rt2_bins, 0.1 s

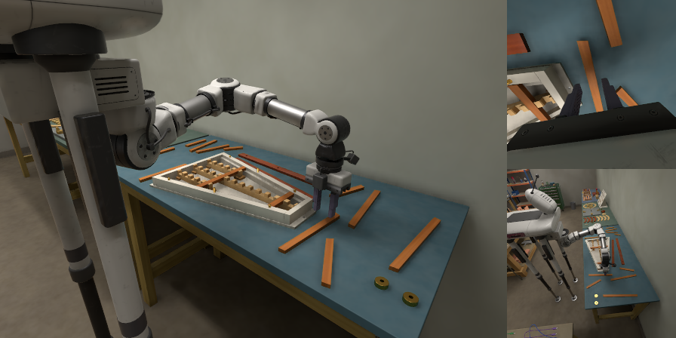R 612 -290 56, 0 0 -100, -10 -99 0, 37. Base. Camera -29 -609 468, 68 62 -39, 67 -74 -1

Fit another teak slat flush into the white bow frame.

0 128 128 122 127 128 127 168 128 128 128
